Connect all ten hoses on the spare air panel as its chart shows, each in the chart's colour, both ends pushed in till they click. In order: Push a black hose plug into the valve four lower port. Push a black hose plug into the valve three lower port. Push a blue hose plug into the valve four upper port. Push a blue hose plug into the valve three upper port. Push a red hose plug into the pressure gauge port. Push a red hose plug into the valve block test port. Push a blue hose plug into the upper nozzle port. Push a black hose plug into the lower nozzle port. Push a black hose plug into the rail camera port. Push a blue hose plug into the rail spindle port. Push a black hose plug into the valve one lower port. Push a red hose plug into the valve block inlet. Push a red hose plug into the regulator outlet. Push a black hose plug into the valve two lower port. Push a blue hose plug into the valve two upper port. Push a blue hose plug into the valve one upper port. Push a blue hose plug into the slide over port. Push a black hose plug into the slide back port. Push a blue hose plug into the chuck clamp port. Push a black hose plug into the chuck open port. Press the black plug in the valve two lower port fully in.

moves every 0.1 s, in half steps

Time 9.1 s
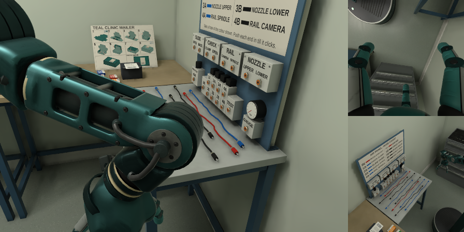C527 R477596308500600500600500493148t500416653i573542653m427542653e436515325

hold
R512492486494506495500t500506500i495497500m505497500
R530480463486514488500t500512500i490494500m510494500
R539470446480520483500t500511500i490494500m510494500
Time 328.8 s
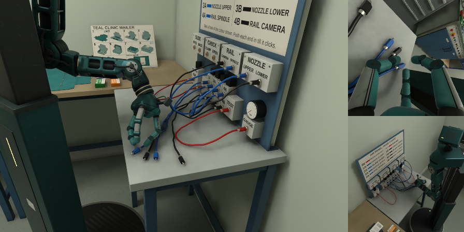C527 R469604402486565426409462484030t500477653i520512653m480511652e397545440

R485516496504518499500
R490520497
R496522498t500503500i497498500m502499500
R500518500t500509500i495497500m507496500
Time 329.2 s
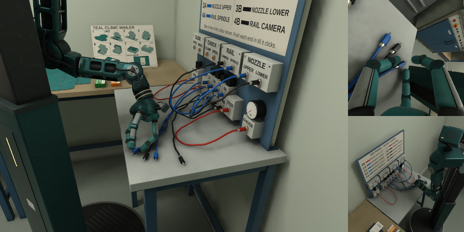C527 R467608401480567428408463491029t500477653i520511653m480512652e398545440

R500512500t500505500i495497500m509495500
R500506500t500506500i495497500m504498500
R500506500t500504500i495497500
R500506500t500506497i493496496m507496496
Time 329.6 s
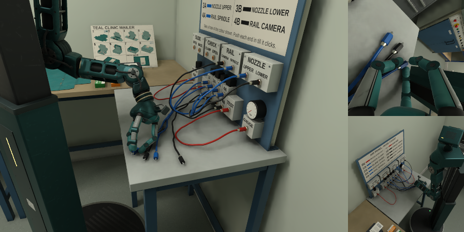C527 R467610401481567428408463491015t500485653i514508653m485508653e399546440

R500506500
Rt500506497i494497496m509495496
Ri497498499
R498504501
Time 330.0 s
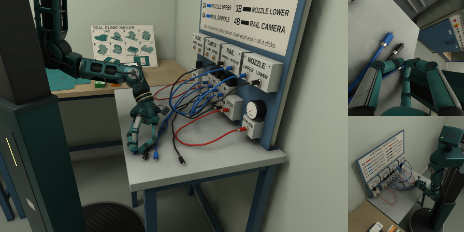C527 R467610401481567428408463491008t500486652i507504649m487508652e399546440

hold
hold
R500498500
R500494500
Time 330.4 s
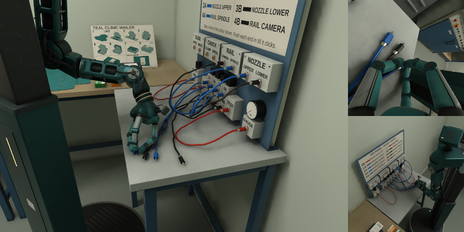C527 R467610401481567428407463491008t500486652i506504649m487508652e399546440

R499494498
hold
R500504500t500506498i498499499m507496497
R500510500i497498499m509495496
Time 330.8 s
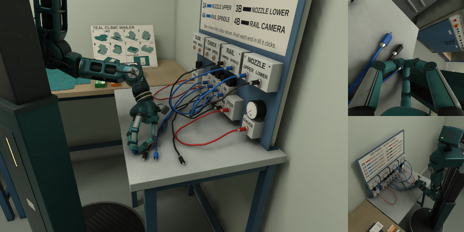C527 R467609401480567428408463491005t500488651i506503649m489506651e399546440

R500512500t500507497i497498498m510494495
R500514500t500507496i497498497m511494494
R500514500t500508496i496498497m512493494
Rt500509496i496498498m512493493
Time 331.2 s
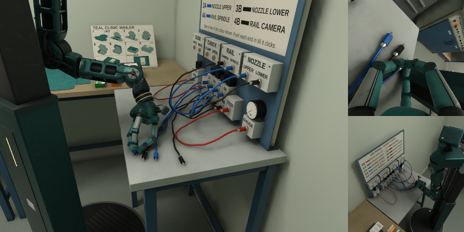C527 R467610401481566428407463491002t500488651i504502647m489506651e399546440

Rt500510495i495497497m513492492
Rt500511495i495497497m514492492
Rt500511494i494496496m515491491
Rt500512494i493496495m517490490
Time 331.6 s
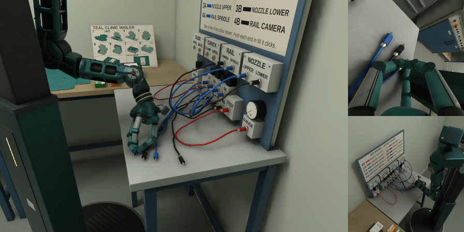C527 R467610401481566428408463491001t500489651i503502647m489506651e399546440

Rt500513493i492496494m517490489
Ri491495494m518489489
Rt500514492i491495493m519489487
R500510500t500515492i490494493m520488487
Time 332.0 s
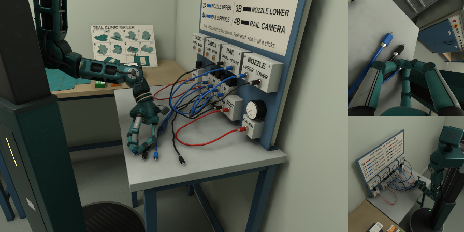C527 R467610401481566428408463491001t500489651i502501647m489506651e399546440

R500506500t500516492i489494492m521488486
R500496503t500517491i488493491m522487485
R500482507501496502500t500517490m523487484
R502460519500486507500t500518489i488493490m524486482
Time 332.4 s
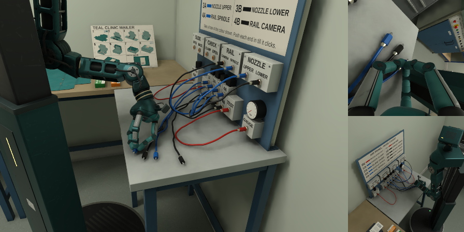C527 R468607402481567428408462489000t500489651i501501646m489506651e398546440

R502442533502476513500t500519488i487492489m525486481
R504434552502470516500i486492488m526485480
R506434565500466517500t500520488i485491488
R508436577498466517500i484491487m527484479
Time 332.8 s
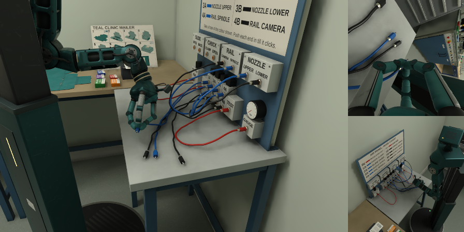C527 R469594413491566425418453469000t500489651i501501646m489506651e395545436

R508440584496466515500t500521487i484491486m528484478
R507446592498466514500t500522486i483490485m529483476
R502452596500466513500t500523485i482490484m530483475
R499458598498466511500i481489483m531482474
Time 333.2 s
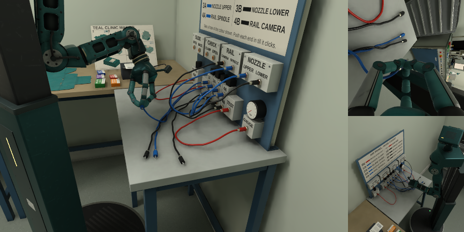C527 R470583432504564423433445450000t500489651i501501646m489506651e401545431

R496462598499464508500t500524484i481489482m531482473
R494464599499464506500t500525484i480488482m532482472
R493466600501464504500t500525483i479488481m533481471
R494470602501466502500t500526483i479488480m533481470
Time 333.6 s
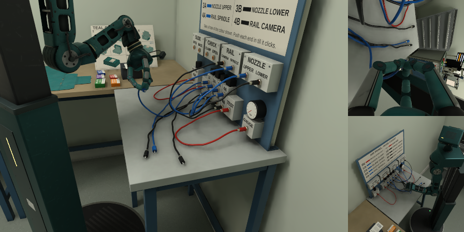C527 R469575453522564427450443435000t500490651i501500646m490506652e409547432

R492472603501464502500t500526482i478487479m534480469
R491472602503464500500t500527481i477487478m535480467
R493472600504464499500t500528481i477487477m535480466
R497470600506464498500t500528480i476486476m536479465
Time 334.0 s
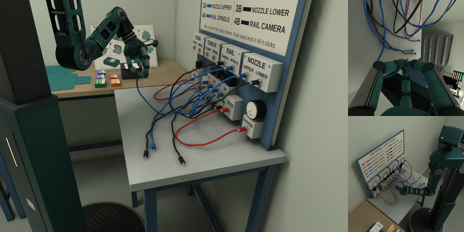C527 R468569474541565436469444423000t500490650i501500646m490506652e415547440

R502470599508464497500
R509470598509464498500
R515470596509462498500t500524484i480488481m533481471
R528468591509462498500t500520488i485491487m528484477
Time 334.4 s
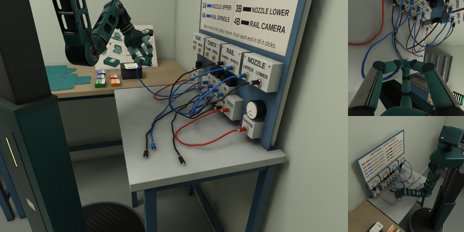C527 R471563495557567453490449414000t500490650i501500646m490506652e419547450

R539468586509464498500
R552470579510464500500
R561472574510462500500t500522486i483490485m529483475
R567476572510462500500
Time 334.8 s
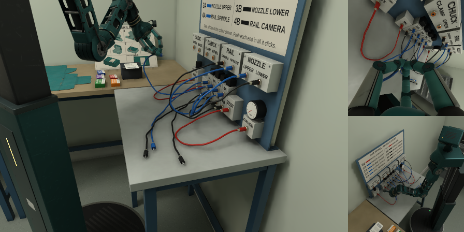C527 R482557512567569474513455412000t500490651i501500646m490506652e423545459

R566482575510464500500
R568490577510464500500t500524484i480489481m533481471
R568496577508462501500t500527481i477487477m535480466
R566498575508462501500t500528480i476486475m537479464
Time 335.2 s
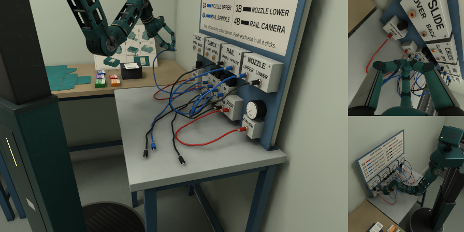C527 R496555529571571497536460416000t500490650i501500646m490506652e431542467

R564500572507462500500
R558502564506462501500
R552504553507464502500
R546504538505472504500
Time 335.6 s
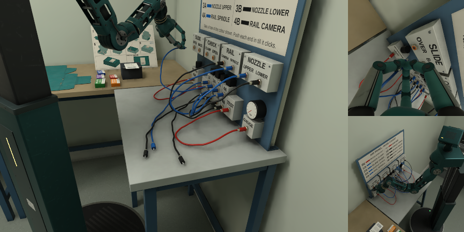C527 R508555542568571518557464426000t500490650i501500646m490506652e440537472

R540506523504480502500
R526504511t500526482i478487478m535480466
R511502504500496500500t500521487i483490485m530483474
R500500500500498500500t500519489i485491487m528484477
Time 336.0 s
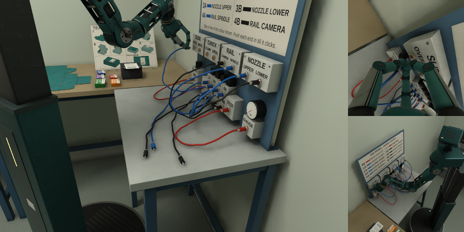C527 R513556545567571523562465430000t500490650i501500646m490506652e445535474

hold
R499500498t500520488
hold
hold
R504500502498506501500
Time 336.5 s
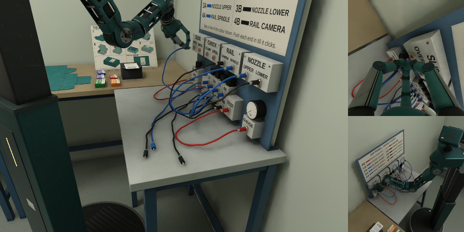C527 R513556545567571523562465430000t500489651i501500646m490506652e445535473

R507498502500510503500
R510498503498514504500
R512498503499514506500
R512498503
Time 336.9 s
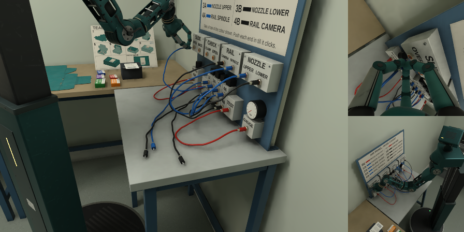C527 R515556545566573517556466425000t500489651i501500646m490506652e447533476

R511500502
R512498503500502500500
R512498503
R515500504t500521487i483490485m530483474
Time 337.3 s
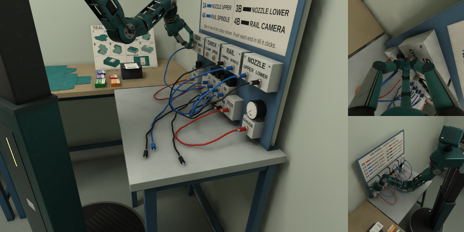C527 R517555545566574515555466424000t500489651i501500646m490506652e448532477

R519500506t500524484i480489481m533481470
Rt500527482i477487478m535480466
Rt500528481i476486476m537479463
R515500504
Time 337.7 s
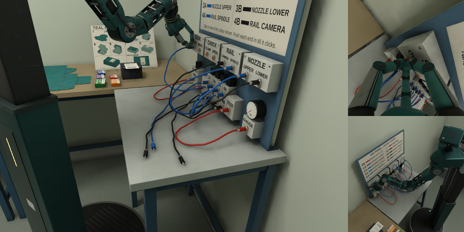C527 R517555546566574515555466424000t500490650i500500646m490506651e449531478

hold
Rt500523485i480489481m531482472
R511500504t500509496i492495494m514492492
R507500502t500499500i501500500m499500500
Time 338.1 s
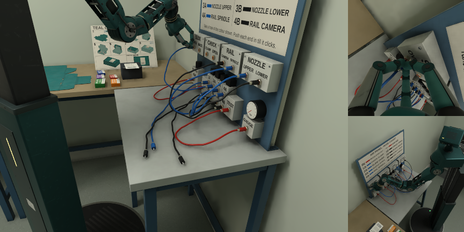C527 R517555546566574515555466424000t500489651i500500646m490506652e449531478

Rt500499500
R506504501t500499500i502501500m498501500
R500502500t500494500i509505503m495503500
R493500498500498497500t500493501i513508505m493504501
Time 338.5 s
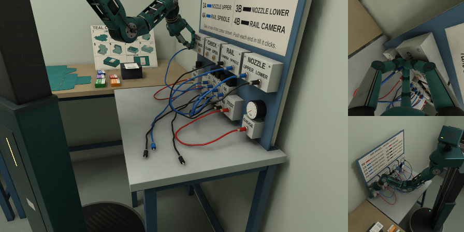C527 R519555546566573515555466424005t500486651i504502647m487507652e449531478

R490504497502498486500t500492501i513507505
R493508498507498472500t500496501i513507505m497502500
R494510499509498466500i511507504
R493510498510498463500
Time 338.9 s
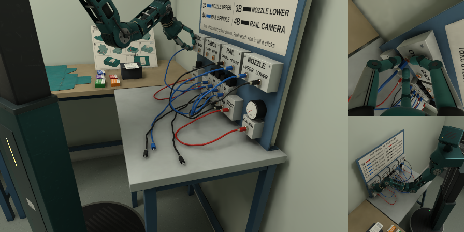C527 R517556546577561519550461423025t500479652i518510652m482511652e442536473

R493510498510496463500i502501500
R492510496510496463500i499500500
R493510498510498463500
R493512498510498463500i498499500
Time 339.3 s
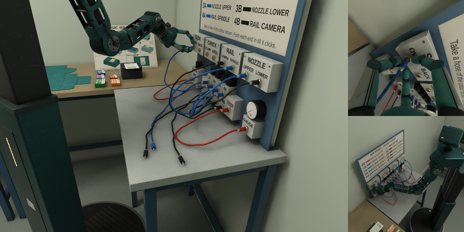C527 R516558545590538524540454421027t500478652i520511653m482511652e434541465

R493512498510496463500
R493512498509496466500
R496508498506498475500
R497502500
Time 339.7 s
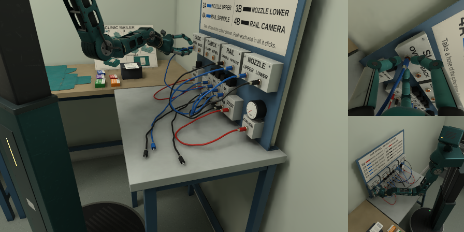C527 R515559545595514527531450419026t500478652i518511653m482511652e429544460

hold
Rt500502500i498499500m501499500
Rt500505500i495497500m504498500
Rt500505500
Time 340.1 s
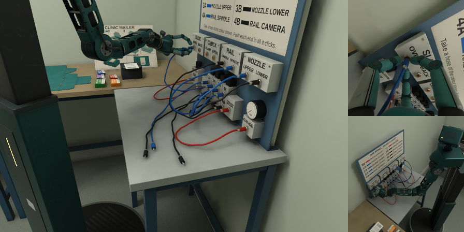C527 R515559545595514527530450419022t500481653i517510653m483510652e429544460

Rt500505500i495497500m504498500
Rt500505500i495497500m504498500
Rt500505500i495497500m504498500
Rt500500499i495497500m504498500
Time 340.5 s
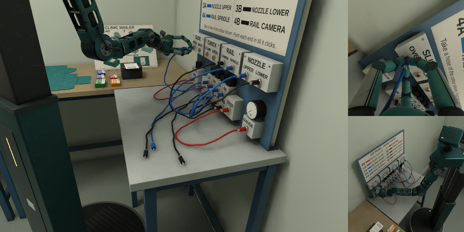C527 R515559545595514527530450419011t500486653i511507653m487508653e429544460

Rt500505497i493496496m505497497
Rt500518490i478487484m521488486
Rt500529481i466480469m533481471
Rt500532477i462478462m537478464
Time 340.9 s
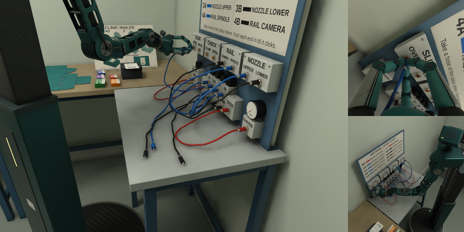C527 R515559545595513527530450419007t500488652i509505652m489506652e429544460

Ri463479463m536479465
Rt500531478m536479466
hold
hold
R501500502500502503500
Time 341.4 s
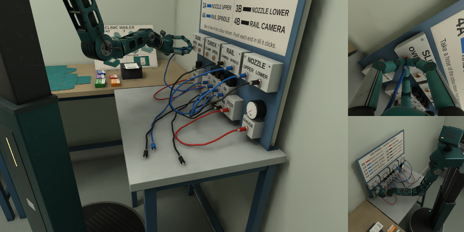C527 R515559545595513527530450419006t500489651i509505652m489506651e429544460

R504498502499502506500
R511498504
R518500504t500529480i465480467m534480469
R525500506
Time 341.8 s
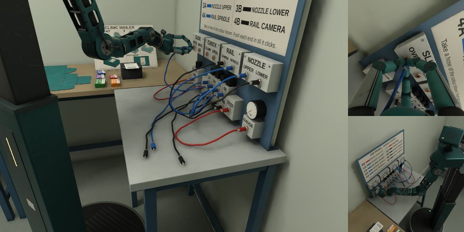C527 R515559545595516526531451419006t500489651i509505652m489506651e430543461

R532500509t500531478i464479464m536479466
R536500511t500531479m536479467
R537502510t500531478
R532502506
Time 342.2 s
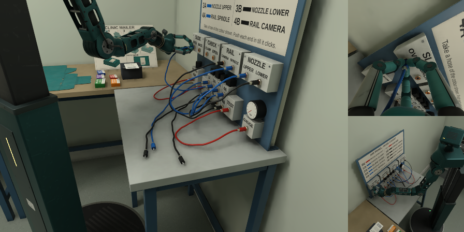C527 R517558546595516527531451419006t500489651i509505651m489506651e431543462

hold
R532502509
R530502507500502500500
R521502504
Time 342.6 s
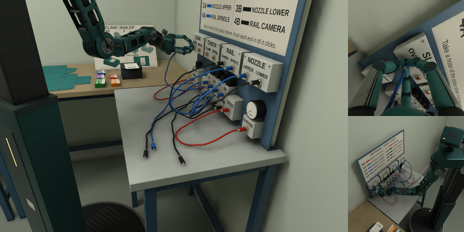C527 R517558546595516527531451419006t500489651i509505651m489506651e431543463

R511502502
R503502500
R496502498
R496500498
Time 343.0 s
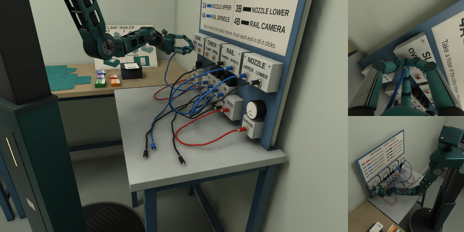C527 R517559546595516526530451419006t500489651i509505651m489506651e430543462

hold
R496500498
hold
Rt500524485i470483475m529483477
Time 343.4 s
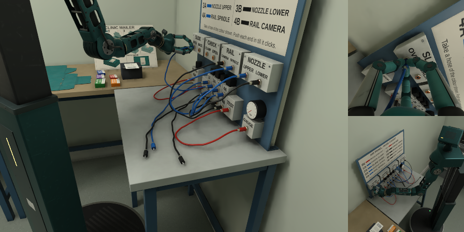C527 R517559546595516526530451419006t500489651i509505651m489506651e430543461

R497500500t500509496i489493494m511494494
R501500502t500499500i501500500m500500501
R503500500m499500500
Rt500499499i501500499m499501499
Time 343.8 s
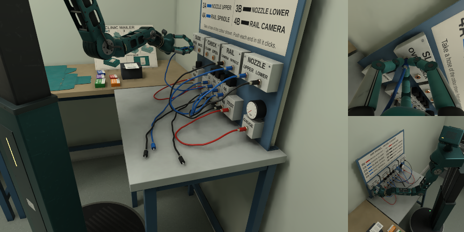C527 R516558546595516526530451419011t500486652i511506652m487507652e430543462

Rt500499499i501501499m499501499
R498498501t500495500i506503500m495503500
R482492496t500491501i509505500m492504501
R462484489t500493501m495503501
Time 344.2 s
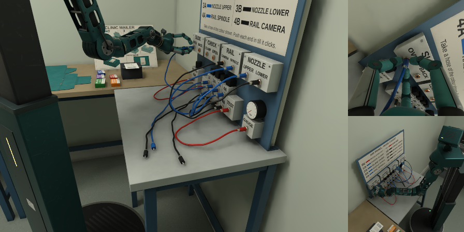C527 R514558545595516526530451419025t500479652i517510652m482511652e429544461

R444472482
R434460479500504500500
R431448472502514503500
R437444460502526506500t500501500i499499500
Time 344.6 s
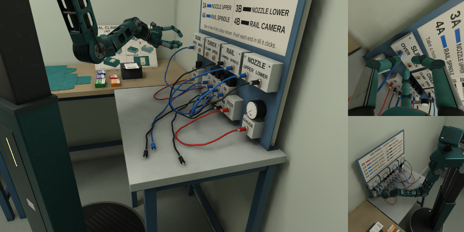C527 R501549540596517521526452416029t500477652i520512652m481511652e423545455

R455460434503536508500t500503499i497498499m504498498
R472482413506538508500t500501500i499500500m501500500
R484504402506538508500t500503499i497498499m504498499
R490518400503538508500t500507497i492495496m509495496
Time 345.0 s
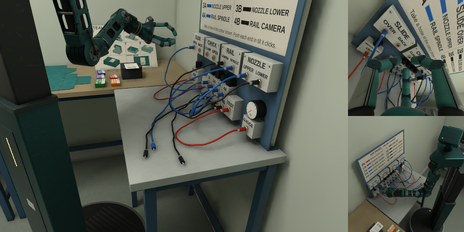C527 R495546521597523496507456411022t500480651i517510651m484509651e419547450

R493526400503540508500t500499501i501500501m498501501
R494530402504540509500
R494532405504538509500
R494534405503538508500
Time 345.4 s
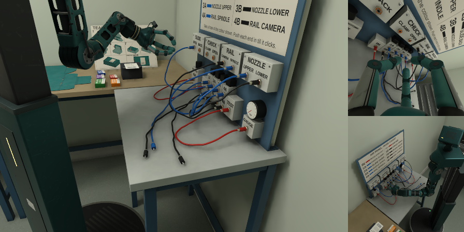C527 R493553500591530471486458410026t500479653i518511652m482511652e417547443

R494536405503538508500
R495536404503538510500
R495536404503536510500
R494536405503536510500
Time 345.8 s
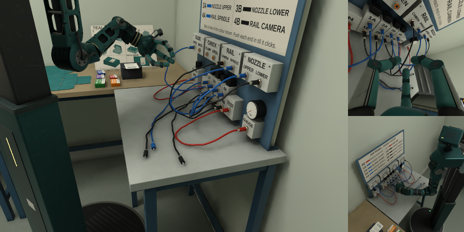C527 R492560479578537450465459416026t500479653i519511652m481511653e414547436

R493538408504536509500
R493540408504538509500
R493540408504536509500
R493540408504536509500
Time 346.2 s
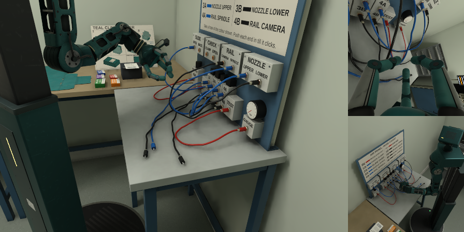C527 R490569459560543433447458426026t500479653i519511652m481511653e410547431

R492542406506536508500
R492542406506536508500
R492544409508534507500
R493544410509534506500
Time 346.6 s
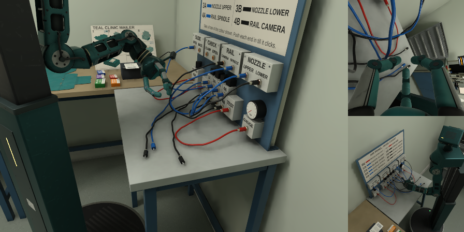C527 R488578440538550422432458440026t500479653i519511652m481511653e405546430

R492546409509534506500
R490546407509534506500
R490546407508536504500
R490544407510536503500
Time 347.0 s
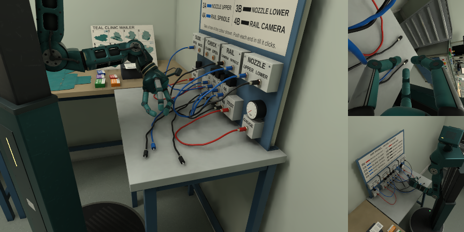C527 R485588420515556419420459456027t500479653i519511652m481511653e401546433

R490544410511534502500
R490544413510534500500
R487542420507534500500
R487540430507534500500
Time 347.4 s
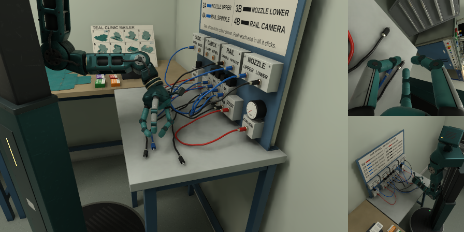C527 R481598402495562422411461475027t500479653i519511652m481511653e403546439

R485534444506526501500
R486526458504518499500
R489516476502510499500
R497506490
